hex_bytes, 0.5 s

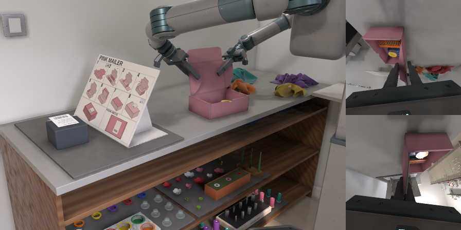R 238 384 1641, -62 52 -59, 55 -24 -80, 2. L 113 382 1549, 68 69 26, -55 24 80, 30. Base. Camera 1381, 1 35 94, 100 -2 0

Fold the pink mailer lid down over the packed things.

7FD8057FF800800800FFF7F280580E8068057EBEC2800800800
